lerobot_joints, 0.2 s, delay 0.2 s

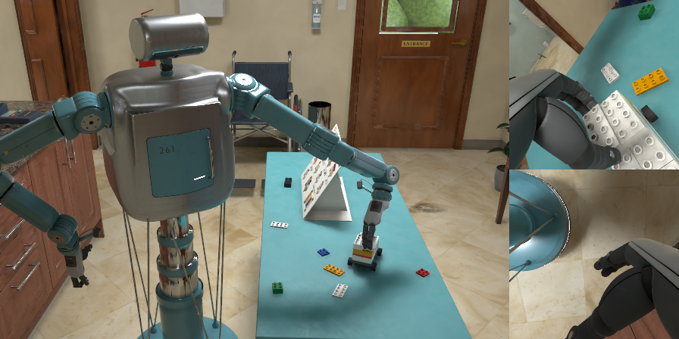R joints -14 74 -61 118 -138 46 -96, -3 -303 767, -73 41 -55, 45 -33 -83, 96, tips 15 -12 123, 21 106 124, 4 106 125. L joints 68 28 124 48 -61 -88 -144, 371 549 823, 0 1 -100, -62 78 0, 57, tips 16 -12 124, 21 -84 125, 4 -84 125. Torso joints 389. Base. Camera 1472 -440 1707, -82 42 -40, 46 89 0
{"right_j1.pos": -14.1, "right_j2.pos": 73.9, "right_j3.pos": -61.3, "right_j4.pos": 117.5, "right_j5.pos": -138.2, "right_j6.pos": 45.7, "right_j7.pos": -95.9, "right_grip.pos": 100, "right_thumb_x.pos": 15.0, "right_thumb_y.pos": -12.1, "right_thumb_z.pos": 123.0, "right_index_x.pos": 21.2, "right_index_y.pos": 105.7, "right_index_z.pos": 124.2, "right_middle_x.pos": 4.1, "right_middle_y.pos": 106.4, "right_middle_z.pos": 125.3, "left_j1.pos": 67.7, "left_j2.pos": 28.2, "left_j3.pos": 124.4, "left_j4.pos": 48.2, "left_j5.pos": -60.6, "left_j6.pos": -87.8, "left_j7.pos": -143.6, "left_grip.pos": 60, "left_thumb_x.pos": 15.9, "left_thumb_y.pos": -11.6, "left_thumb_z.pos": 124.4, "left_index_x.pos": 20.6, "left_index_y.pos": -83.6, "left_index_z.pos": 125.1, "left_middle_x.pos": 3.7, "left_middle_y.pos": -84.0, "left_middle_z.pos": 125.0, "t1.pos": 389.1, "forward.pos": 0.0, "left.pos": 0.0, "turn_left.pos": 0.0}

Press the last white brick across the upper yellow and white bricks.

{"right_j1.pos": -14.0, "right_j2.pos": 73.8, "right_j3.pos": -61.3, "right_j4.pos": 117.7, "right_j5.pos": -138.2, "right_j6.pos": 46.1, "right_j7.pos": -95.8, "right_grip.pos": 100, "right_thumb_x.pos": 15.0, "right_thumb_y.pos": -12.0, "right_thumb_z.pos": 123.1, "right_index_x.pos": 21.2, "right_index_y.pos": 105.6, "right_index_z.pos": 124.3, "right_middle_x.pos": 4.0, "right_middle_y.pos": 106.3, "right_middle_z.pos": 125.3, "left_j1.pos": 65.3, "left_j2.pos": 29.5, "left_j3.pos": 125.4, "left_j4.pos": 43.8, "left_j5.pos": -59.8, "left_j6.pos": -86.3, "left_j7.pos": -142.0, "left_grip.pos": 44, "left_thumb_x.pos": 19.2, "left_thumb_y.pos": -50.7, "left_thumb_z.pos": 114.3, "left_index_x.pos": 20.0, "left_index_y.pos": -56.6, "left_index_z.pos": 120.2, "left_middle_x.pos": 4.7, "left_middle_y.pos": -70.9, "left_middle_z.pos": 122.7, "t1.pos": 389.0, "forward.pos": 0.0, "left.pos": 0.0, "turn_left.pos": 0.0}
